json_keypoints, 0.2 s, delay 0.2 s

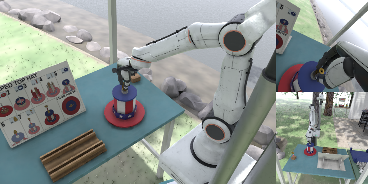R 579 45 1022, 4 -1 -100, 94 -35 4, 12, tips 21 48 176, 33 80 178, 8 83 178, -14 61 79, -31 60 72. Base. Camera -168 661 1857, 53 -51 -68, -66 -75 4
{"arm": {"points": [574.4, 46.1, 1142.0, 564.4, 50.7, 1021.4, 594.4, 39.6, 1022.8], "thumb": [21.5, 48.2, 176.1], "index": [33.2, 80.0, 177.5], "middle": [8.4, 83.1, 177.9], "ring": [-14.2, 61.2, 79.3], "little": [-31.4, 59.7, 72.3]}, "base": [0.0, 0.0, 0.000]}

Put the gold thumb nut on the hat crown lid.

{"arm": {"points": [575.8, 49.4, 1142.7, 574.2, 53.2, 1022.3, 587.4, 38.2, 1023.4], "thumb": [22.0, 59.3, 173.2], "index": [32.3, 76.2, 176.3], "middle": [8.3, 76.9, 175.1], "ring": [-14.3, 61.6, 79.0], "little": [-30.9, 59.7, 72.4]}, "base": [-0.1, 0.1, 0.000]}
